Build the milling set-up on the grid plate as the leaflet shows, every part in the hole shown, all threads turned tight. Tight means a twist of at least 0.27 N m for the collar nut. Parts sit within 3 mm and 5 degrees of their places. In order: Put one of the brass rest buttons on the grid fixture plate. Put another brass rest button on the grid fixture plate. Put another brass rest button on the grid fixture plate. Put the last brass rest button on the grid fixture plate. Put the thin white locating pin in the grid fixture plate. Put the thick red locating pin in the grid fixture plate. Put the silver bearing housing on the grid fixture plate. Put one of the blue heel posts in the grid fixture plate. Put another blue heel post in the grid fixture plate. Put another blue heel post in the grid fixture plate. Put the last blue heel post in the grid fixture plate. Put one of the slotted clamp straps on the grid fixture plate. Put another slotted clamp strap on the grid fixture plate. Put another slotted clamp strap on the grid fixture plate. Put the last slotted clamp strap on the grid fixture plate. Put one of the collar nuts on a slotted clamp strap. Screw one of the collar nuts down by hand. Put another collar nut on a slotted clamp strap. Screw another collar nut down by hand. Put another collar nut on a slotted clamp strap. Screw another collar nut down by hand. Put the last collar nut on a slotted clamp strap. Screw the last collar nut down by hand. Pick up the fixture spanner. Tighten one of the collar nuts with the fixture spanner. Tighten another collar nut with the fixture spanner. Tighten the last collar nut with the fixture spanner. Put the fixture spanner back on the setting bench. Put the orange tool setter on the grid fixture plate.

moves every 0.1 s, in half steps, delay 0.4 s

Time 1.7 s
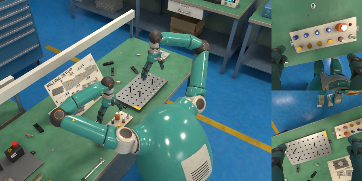C541 R522747565499600499422499438126t500425646i512574647m488574647e591714580 L460790520501600500578499563126t500575645i512426647m488426647e405743470

hold
R501494499e508484488 L500494500
R503480497e520454463 L500480500501500501500e498504507
R502464496501500501500e525426442 L501464499e500500511
R502450496e524416434 L501452499501500501500e504486507
R503442494501500501500e518416434 L501444499e508474503
R503448497501500501500e512430454 L501448499501500501500e509470498
R501456499501500501500e507446478 L500456500e510466491
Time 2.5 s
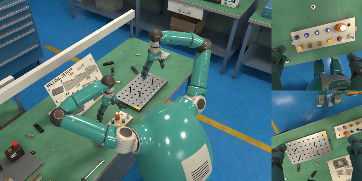C541 R522744564499600500422499438126t500425646i512574647m488574647e593709576 L460786520500600501578499563126t500575645i512426647m488426647e405742471

R500460500e503456494 L500460500e512464489
R500460500e500462500 L501460499e515464486
R500460500e498470507 L500460500e518464484
R500464500e492486524 L500464500e519468482
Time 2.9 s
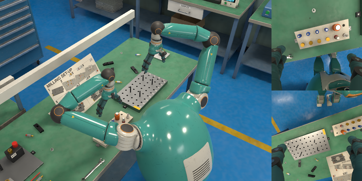C541 R523732563498600501422499438126t500425646i512574647m488574647e597692563 L461774520499600502578499563126t500575645i512426647m488426647e407737471

R499468501501500501500e487506536 L499474501499500499500e522476480
R503480500e495506521 L497492503497500497500e519490482
R501496501e498502507 L497506503497500497500e510506493
L499510501
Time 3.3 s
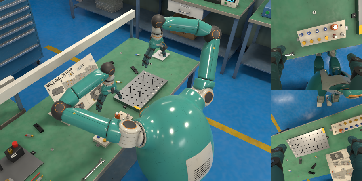C541 R523722563498600501422499438126t500425646i512574647m488574647e597683563 L461765520499600502578499563126t500575645i512426647m488426647e410729469

hold
hold
R503496497
hold
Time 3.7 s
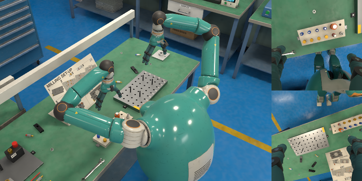C541 R523719563498600501422499438126t500425646i512574647m488574647e596683567 L461764520501600500578499563126t500575645i512426647m488426647e414727465

R500498497
R499500496499498501500
R498500491496496504500e506496495
R498498489494496505500e512494492
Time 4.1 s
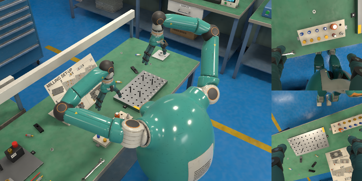C541 R523719563497600502422499438126t500425646i512574647m488574647e595684567 L460764520501600500578499563126t500575645i512426647m488426647e414727465

R496498487494494508500e515492489
R494498484491492511500e519494491
R492498480488492514500e520494489
R491498478488492517500e523492487
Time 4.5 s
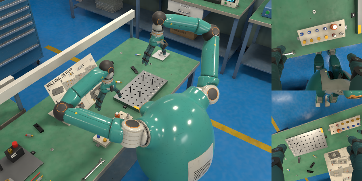C541 R523719562495600499423496436126t500425646i512574647m488574647e596683567 L460764520501600500578499563126t500575645i512426647m488426647e414727465

R488496478487492518500e526494487
R487488474485490522500e530492483
R485490475482492525500e530496486
R483484475483494529500e532496484
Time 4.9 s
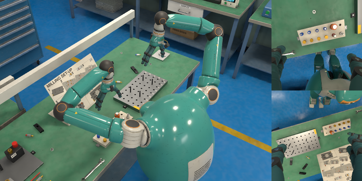C541 R521719558487599491428485433126t500425646i512574647m488574647e600682565 L460764520501600500578499563126t500575645i512426647m488426647e414727466

R480478478482494533500e539498483
R480472481482496536500e542502483
R478466488481500542500e542504483
R476460495481502545500e542508486
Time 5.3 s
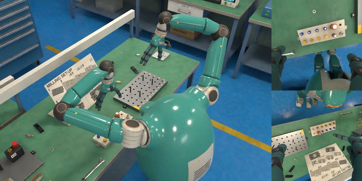C541 R517717552471593479436464432126t500425646i512574647m488574647e606680561 L460764520501600500578499563126t500575645i512426647m488426647e413727466

R477448502481506547500e546510485
R478444512482510549500e544514486
R483438523482516552500e544518489
R487436536482520552500e546522493
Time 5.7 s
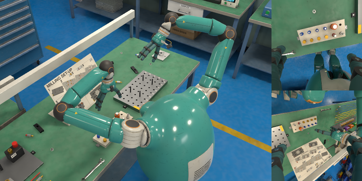C541 R511710548446577466452439437126t500425646i512574647m488574647e614681558 L460764520501600500578499563126t500575645i512426647m488426647e413727466

R492436551482524552500e543524493
R500442568482530549500e540528496
R507450581481536545500e538532500
R515456587480540540500e537532501
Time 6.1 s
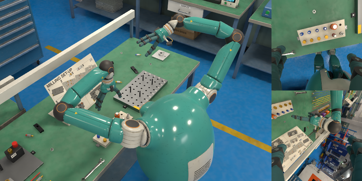C541 R506696552419546464474417451126t500425646i512574647m488574647e624683555 L460763520501600500578499563126t500575645i512426647m488426647e413727466

R520476596479542533500e532534506
R524496603478544526500e528536510
R527518606474546519500e522536512
R527540600473544509500e521536514
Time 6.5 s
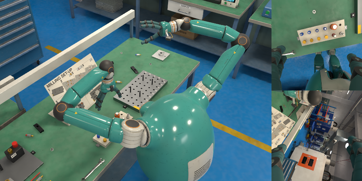C541 R507683569402510483496406467126t500425646i512574647m488574647e633689554 L460763520501600501578499563126t500575645i512426647m488426647e413727466

R526564590472542499500e515534516
R524584579471540492500e511532517
R523604566470536482500e506530519
R523618555470532473500e502528520
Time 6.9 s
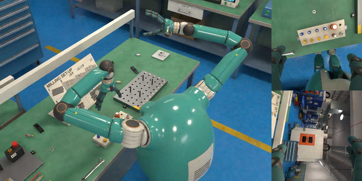C541 R512684592402493517505401485126t500425646i512574647m488574647e639697556 L460763520501600501578499563126t500575645i512426647m488426647e414727465

R527628541473526465500e501522516
R534636528476522457500e499518514
R545636519479518448500e498514513
R555632509481512444500e498512510
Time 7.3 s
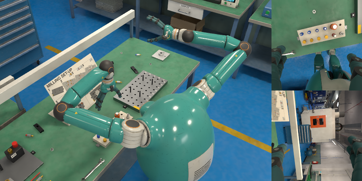C541 R518704610411509544494400507126t500425646i512574647m488574647e641704560 L460763520501600500578499563126t500575645i512426647m488426647e414727465

R564630498481506441500e500512508
R570620490481502441500e501510507
R576606482481496444500e503506503
R579596473480490445500e501506501
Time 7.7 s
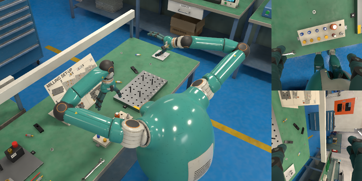C541 R527735615428546552463411527126t500425646i512574647m488574647e641708563 L460763520501600501578499563126t500575645i512426647m488426647e414727465

R579582468478488450500e501506501
R574572462476484454500e500506503
R567556460476482459500e501504501
R561550457476484465500e500506503
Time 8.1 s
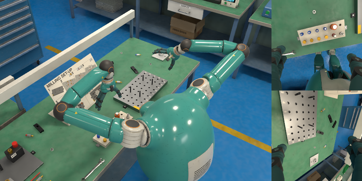C541 R544762612455579542429440537126t500425646i512574647m488574647e641710564 L460763520501600501578499563126t500575645i512426647m488426647e414727465

R553538460477484472500e501506501
R545526464478484476500
R538522468481486479500
R531518472485488484500
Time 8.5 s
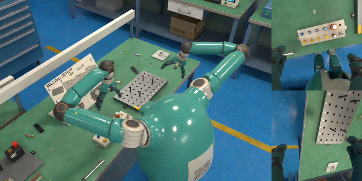C541 R561777602480596522410474534126t500425646i512574647m488574647e642711564 L460764520501600500578499563126t500575645i512426647m488426647e414727466

R524512478488492490500
R516506485490494493500
R507502493
hold
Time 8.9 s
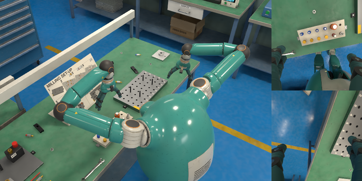C541 R571783594495600506403494525126t500425646i512574647m488574647e643712564 L460763520501600500578499563126t500575645i512426647m488426647e414727466

hold
R500500500
hold
L500502500500494500500
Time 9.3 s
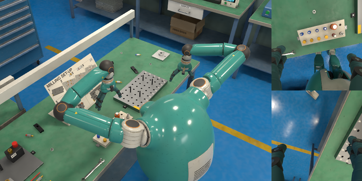C541 R574784591500600500402499522126t500425646i512574647m488574647e643712563 L460763520501600500578499563126t500575645i512426647m488426647e414727466

R500500500499500499500 L497506500499486501500e500492497
L496510498499476501500
L494512500499468501500e499486490
L494514500500460503500e499480487
L493516498500452503500e499480484
L489520497500444503500e498482483
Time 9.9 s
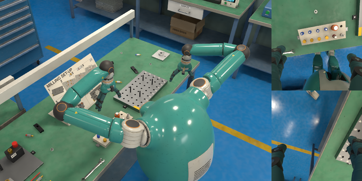C541 R574784591500600500402500522126t500425646i512574647m488574647e643712564 L460764520500600500573500568126t500575645i512426647m488426647e414726465

L486522497501438501500e498478480
L485526495501434501500e498478477
L482524492501430501500e500476476
L481524491501428501500e501476475
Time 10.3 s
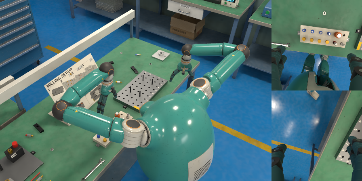C541 R574784591500600500402500522126t500425646i512574647m488574647e642712564 L458768520499600499547502588126t500575645i512426647m488426647e413723463

L479526489501426501500e501480475
L479524489501426501500e502478476
L479526486503430500500e502482476
L479522486503432500500e501484475
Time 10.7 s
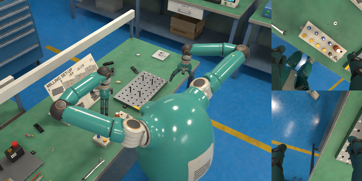C541 R574784591500600500402500522126t500425646i512574647m488574647e642712564 L455773519498600499496501600126t500575645i512426647m488426647e413718458

L481518488503436500500e502484476
L483518488501442499500e502486479
L485516489501450499500e502488482
L488514490501458499500e502492485
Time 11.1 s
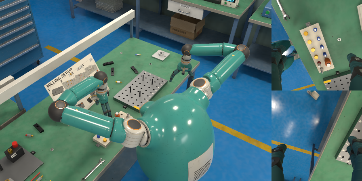C541 R574784591500600500402500522126t500425646i512574647m488574647e642712564 L450779516498600499444500583126t500575645i512426647m488426647e413714453

L489508491501466499500e502490485
L492506494501476499500
L496506496500486500500
L499502499500494500500
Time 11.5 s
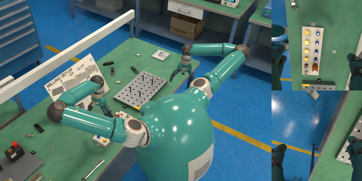C541 R574784591500600500402500522126t500425646i512574647m488574647e642712564 L446783513499600500415500552126t500575645i512426647m488426647e414711448

L500500500
hold
hold
hold
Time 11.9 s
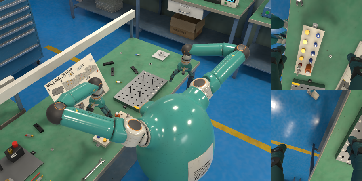C541 R574784591500600500402500522126t500425646i512574647m488574647e642712564 L445784512500600500407500538126t500575645i512426647m488426647e414710445

B500499500
B501496501
B501493503
B501490504
B502488504
B502485505
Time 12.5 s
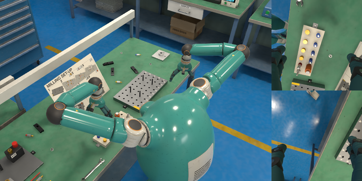C541 R574784591500600500402500522126t500425646i512574647m488574647e643712564 L445784512500600500407500538126t500575645i512426647m488426647e414710445

B503482506
B503479507
B503477508
B504475509
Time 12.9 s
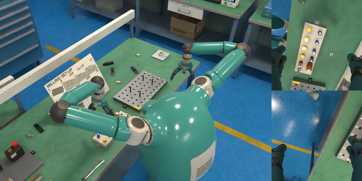C541 R576784595500600500402500521126t500425646i512574647m488574647e644712568 L448784515500600500407500537126t500575645i512426647m488426647e417710447

B505472510
B505470510
B505469511
B505467512
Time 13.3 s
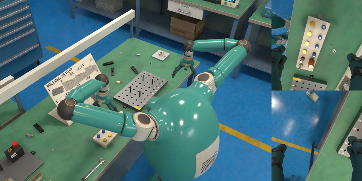C541 R580784603500600500402500518126t500425646i512574647m488574647e649712577 L454784520500600500406500535126t500575645i512426647m488426647e424710451

B505466512
B505464512
B505463513
B506462513
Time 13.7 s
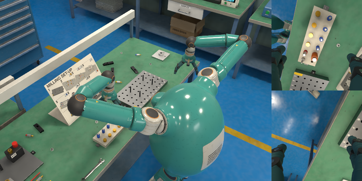C541 R585784615500600500401500515126t500425646i512574647m488574647e654712590 L461784527500600500405500531126t500575645i512426647m488426647e434710457

B506462513
B506462513
B506462514
B506461514
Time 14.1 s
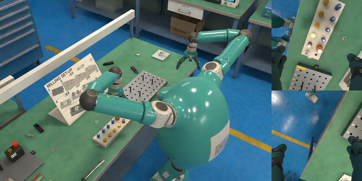C541 R590784628500600500401500511126t500425646i512574647m488574647e660712606 L470784536500600500404500528126t500575645i512426647m488426647e445710465

B506461513
B506462513
B506464513
R499500498 B506465512
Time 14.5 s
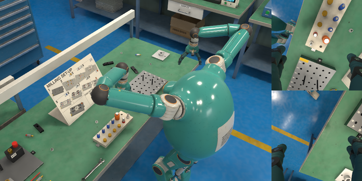C541 R595784643500600500400500507126t500425646i512574647m488574647e666712624 L479784546500600500403500524126t500575645i512426647m488426647e457710474

B505466512
B505467512
B505468511
B504470510
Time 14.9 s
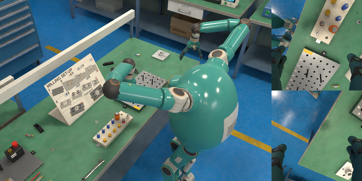C541 R600784658500600500400500503126t500425646i512574647m488574647e671712642 L488784556500600500402500520126t500575645i512426647m488426647e469710483

B504472509
B504475509
B504477508
B503479507
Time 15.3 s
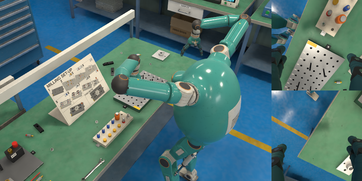C541 R603784671500600500400500500126t500425646i512574647m488574647e675712658 L495784565500600500401500516126t500575645i512426647m488426647e478710492

B502482506
B502485506
B502487505
B502490503
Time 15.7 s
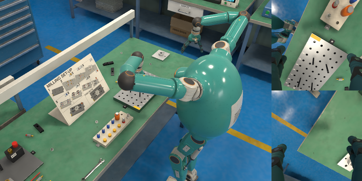C541 R605784681500600500400500497126t500425646i512574647m488574647e678712670 L500784572500600500401500514126t500575645i512426647m488426647e486710499

B501493502
hold
hold
hold
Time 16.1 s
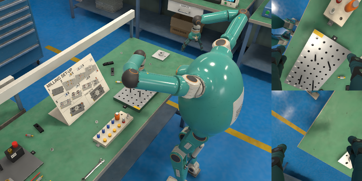C541 R606784686500600500400500495126t500425646i512574647m488574647e679712678 L503784576500600500401500512126t500575645i512426647m488426647e490710503

hold
hold
hold
hold
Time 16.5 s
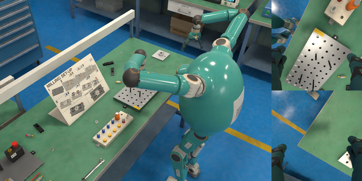C541 R607784687500600500400500495126t500425646i512574647m488574647e680712679 L503784577500600500401500512126t500575645i512426647m488426647e491710504

hold
E503505
E514525
E530552
E540570
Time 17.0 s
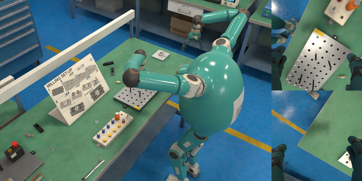C541 R607784687500600500400500495126t500425646i512574647m488574647e680712679 L503784577500600500401500512126t500575645i512426647m488426647e491710504

E538567
E525544
hold
hold
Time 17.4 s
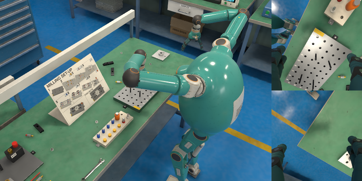C541 R607784687500600500400500495126t500425646i512574647m488574647e680712679 L503784577500600500401500512126t500575645i512426647m488426647e491710504

hold
hold
hold
hold
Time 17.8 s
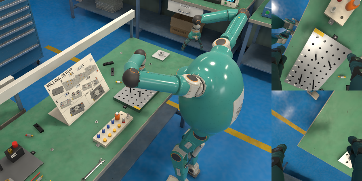C541 R607784687500600500400500495126t500425646i512574647m488574647e680712679 L503784577500600500401500512126t500575645i512426647m488426647e491710504

L486510479t500495500i500505500m500505500
L473520458t500488500i500512500m500512500
L462526440499498498500t500488500i500512500m500512500
L454530428t500490500i500511500m500511500
L451534425499500498500t500493500i500511500m500511500
L451534425499500498500t500495500i500511500m500511500
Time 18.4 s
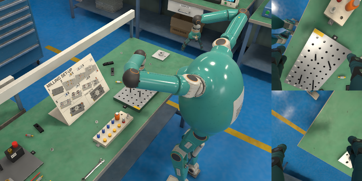C541 R607784687500600500400500495126t500425646i512574647m488574647e680712679 L502785575500600500401500512126t500574646i512427647m488427647e492710502

L449534425499498498500t500495500i500511500m500511500
L449534425499498498500t500494500i500511500m500511500
L451534425t500492500i500511500m500511500
L451536427499500498500t500491500i500511500m500511500
